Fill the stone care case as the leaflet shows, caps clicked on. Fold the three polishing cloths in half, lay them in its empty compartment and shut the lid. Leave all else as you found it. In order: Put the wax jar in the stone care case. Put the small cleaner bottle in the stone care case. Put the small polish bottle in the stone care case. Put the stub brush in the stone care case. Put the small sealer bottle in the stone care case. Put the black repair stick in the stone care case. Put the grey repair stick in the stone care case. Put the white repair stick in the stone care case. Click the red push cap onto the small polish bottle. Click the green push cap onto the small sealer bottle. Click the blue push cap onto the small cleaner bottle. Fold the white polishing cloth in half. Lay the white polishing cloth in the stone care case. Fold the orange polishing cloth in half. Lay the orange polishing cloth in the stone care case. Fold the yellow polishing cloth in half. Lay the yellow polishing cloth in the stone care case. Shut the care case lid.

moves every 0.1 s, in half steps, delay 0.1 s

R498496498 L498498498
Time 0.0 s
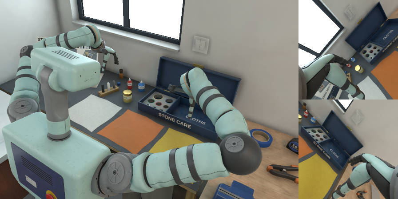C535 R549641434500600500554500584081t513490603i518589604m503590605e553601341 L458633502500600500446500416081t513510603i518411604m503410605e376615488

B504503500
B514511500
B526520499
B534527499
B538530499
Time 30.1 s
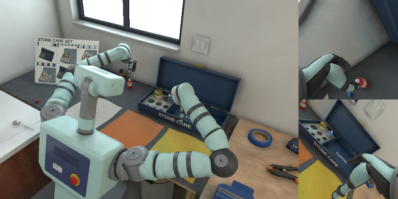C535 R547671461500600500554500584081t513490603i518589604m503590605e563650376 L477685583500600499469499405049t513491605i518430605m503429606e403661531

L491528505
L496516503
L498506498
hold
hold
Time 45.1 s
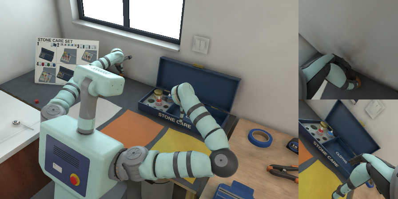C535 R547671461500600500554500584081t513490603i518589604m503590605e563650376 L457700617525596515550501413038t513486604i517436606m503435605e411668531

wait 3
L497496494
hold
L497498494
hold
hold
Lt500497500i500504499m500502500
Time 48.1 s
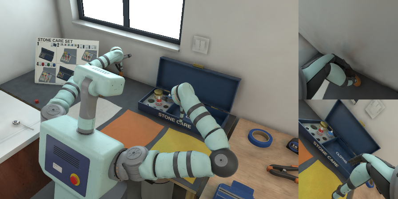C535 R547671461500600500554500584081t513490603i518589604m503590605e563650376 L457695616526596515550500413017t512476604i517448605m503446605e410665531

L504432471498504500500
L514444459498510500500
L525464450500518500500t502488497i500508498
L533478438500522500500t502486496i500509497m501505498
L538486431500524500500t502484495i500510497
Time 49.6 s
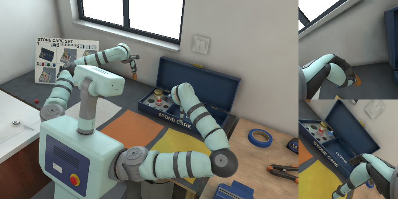C535 R547671461500600500554500584081t513490603i518589604m503590605e563650376 L486675568529596499495500400016t513476604i518448605m503446605e402655530

L554496441498520500500
L554496441498520498500
L556496441500520498500
L556496441500520500500
L555496439500520500500
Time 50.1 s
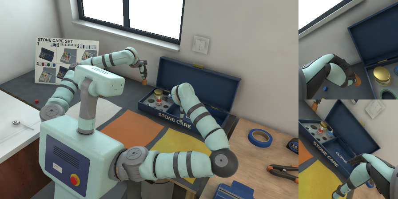C535 R547671461500600500554500584081t513490603i518589604m503590605e563650376 L502675552528596493476500403016t513476604i518448605m503446605e413655528

L556498441500520498500
L554496441500520498500
L554496441500520498500
L554496441500520498500
L552498445500520500500
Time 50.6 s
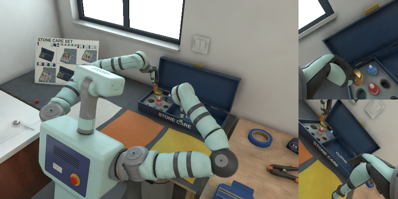C535 R547671461500600500554500584081t513490603i518589604m503590605e563650376 L518675535527596487458500409016t513476604i518448605m503446605e426655524

L549506448500518500500
L538522458500514498500
L526538470500508498500
L514550484t503484495i499511496
L505550493
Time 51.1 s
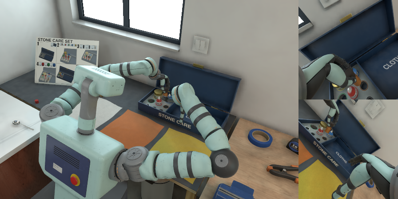C535 R547671461500600500554500584081t513490603i518589604m503590605e563650376 L530682524525596484447500415016t513476604i518448605m503446605e434660521

L499540496
L497524496t502489497i499508497m500504498
L498510498t501489497
L498500498500502500500i499508498
Lm500503499
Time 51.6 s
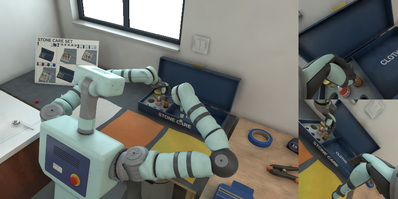C535 R547671461500600500554500584081t513490603i518589604m503590605e563650376 L531690524525595484447500415017t514476604i518448605m503447604e434664522

hold
hold
hold
L496496501
L496496503
hold
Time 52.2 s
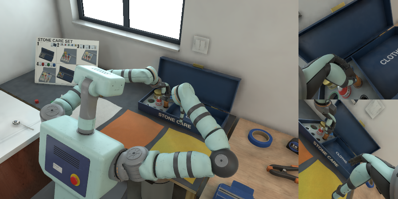C535 R547671461500600500554500584081t513490603i518589604m503590605e563650376 L530690524525595484446500416017t514476604i518447606m503447605e434664522

hold
hold
L496500499504500497500
L496504499508500497500t500489497
L495506497508500497500
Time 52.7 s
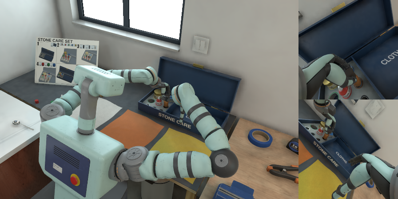C535 R547671461500600500554500584081t513490603i518589604m503590605e563650376 L530691524526596486446503416017t514476604i518447606m503447605e433664523

L498508498
L498508500
L496508501
L496508499
L498508498
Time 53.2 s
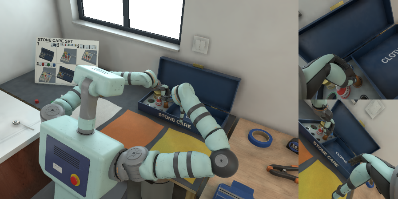C535 R547671461500600500554500584081t513490603i518589604m503590605e563650376 L530694524527596488446504416017t513476604i518447606m503447605e433666523

L498508498
L496506499
L496506499
L498508498
L498508498
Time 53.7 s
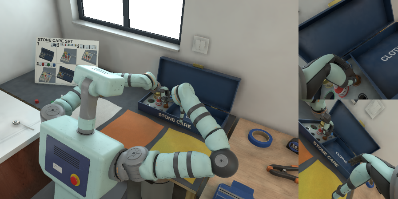C535 R547671461500600500554500584081t513490603i518589604m503590605e563650376 L530697524527596488446504416017t513476604i518447606m503447605e433668523

L496508501
L496506501
L498502498t499489497m501504499
Lt499488497i499510497
Lt500486496i499511496m501505498
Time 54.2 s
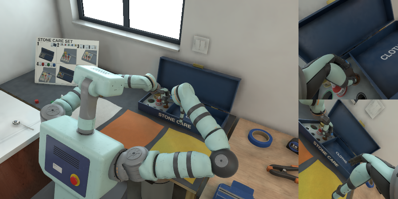C535 R547671461500600500554500584081t513490603i518589604m503590605e563650376 L531698524527596488446504416017t513476604i518448605m504447605e433669524

Lt500485496i499512496
L498498500
Li499511496
L496498499t500484495
hold
L498496500
hold
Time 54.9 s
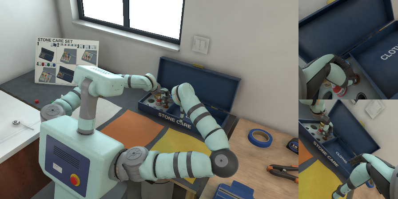C535 R547671461500600500554500584081t513490603i518589604m503590605e563650376 L531698524527596488446504416016t513476604i518448605m504447605e433669523

hold
hold
L496498499t501487497i499509497m500504499
Lt500495499i500503499m500502500
Lt500501500i500499500m500499500
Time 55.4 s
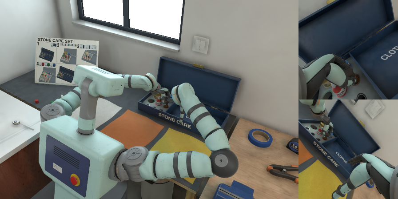C535 R547671461500600500554500584081t513490603i518589604m503590605e563650376 L531698524527596488446504416017t512476605i517448605m504447605e433669523

Lt500501500i500499500
Lt500502500i500498500m500498500
Lt500502500i500498500m500498500
L498496498t500505500i500494500m500495500
Lt500506500i500492500m500494500
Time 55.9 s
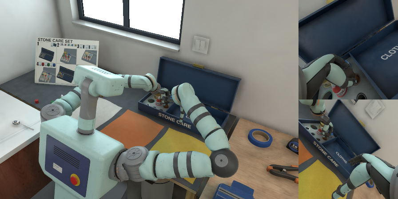C535 R547671461500600500554500584081t513490603i518589604m503590605e563650376 L531699524527596488446504416024t512480605i518444605m504443605e433669523

Lt500504500
Lm500497500
Li500499500
hold
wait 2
L496480499
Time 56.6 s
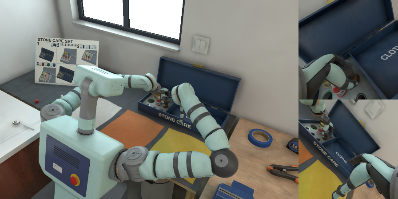C535 R547671461500600500554500584081t513490603i518589604m503590605e563650376 L531698524527596488446504416033t512484605i518438605m504438605e433669523

L494462499
L492444499
L484432500500498500500t501501500i500499500m500499500
L466440501501496504500
L446460502503494508500t500502500i500498500m500498500
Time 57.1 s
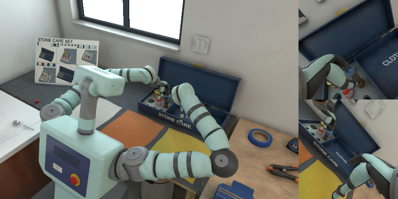C535 R547671461500600500554500584081t513490603i518589604m503590605e563650376 L527685524526596489448504415034t513484605i518437605m504438605e431661523

L430476505504492510500m500498500
L420484506502490510500t500502500i500498500m500497500
L414488507502490510500
L414490507504490512500t500502500i500498500m500498500
L416490507502490512500
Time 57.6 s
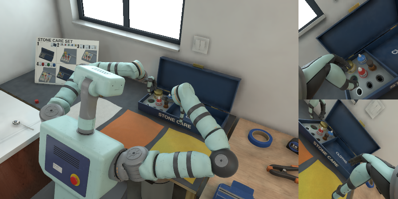C535 R547671461500600500554500584081t513490603i518589604m503590605e563650376 L506681526519598494455503411039t513486605i518435605m504434605e415654527

L416490505502492512500t500502500i500498500m500498500
L414490505502492514500t500502500i500498500
L414490507502490514500t500502500i500498500m500498500
L414490507502490512500t500502500i500498500m500498500
L416490507502490512500t500502500i500498500m500498500
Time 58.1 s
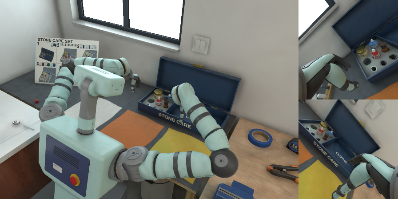C535 R547671461500600500554500584081t513490603i518589604m503590605e563650376 L482679528509600498463501407044t512489605i518432605m504432605e398647527

L416490505502490512500t500502500i500498500m500498500
L414492505502490512500t500503500i500498500m500498500
L414492505502490510500i500498500
L415494503501490508500m500498500
L415498503501488506500
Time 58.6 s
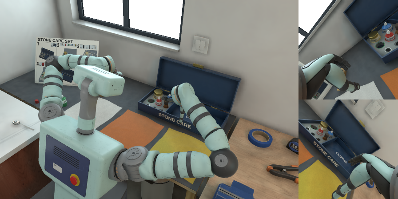C535 R547671461500600500554500584081t513490603i518589604m503590605e563650376 L459677530501600500472501404050t512492605i518430605m504430605e379644524

L413502501500488502500i500499500
L413502501498490502500
L413502501498490502500t500501500i500499500
L413502501500488502500
L413502501500488502500i500499500m500499500
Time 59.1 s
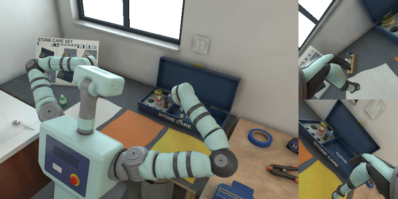C535 R547671461500600500554500584081t513490603i518589604m503590605e563650376 L436678531501600501482501402052t512493605i518429605m504429605e357646515

L415502501498488502500
L415502499498488502500t500501500
L415502501500490500500
L415502501500490500500i500499500m500499500
L413502499498488502500
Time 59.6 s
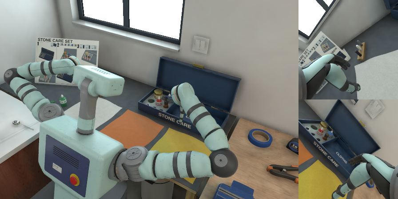C535 R547671461500600500554500584081t513490603i518589604m503590605e563650376 L412679531501600501492501400053t512494605i518428606m504428605e337653498

L415500499498488502500t500501500
L415500501500490502500
L417502501500490502500i500499500m500499500
L421508500500488500500e470534436
L429516501500490500500e477538445
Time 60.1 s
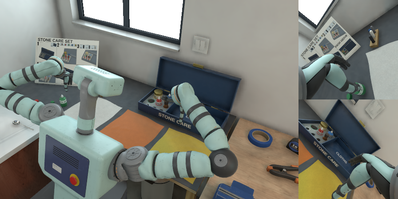C535 R547671461500600500554500584081t513490603i518589604m503590605e563650376 L389681531501600500502500400055t512494605i518427606m504427605e325661477

L449530500e485532458
L471540498500498502500e489524469
L486534498e495516481
L491522497e499512492
L496510499e497506496
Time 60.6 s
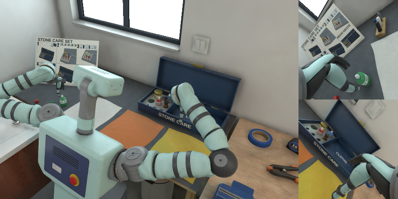C535 R547671461500600500554500584081t513490603i518589604m503590605e563650376 L381690532500600500505500400055t512494605i518426606m504426605e322668468

hold
hold
hold
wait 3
L502498498
hold
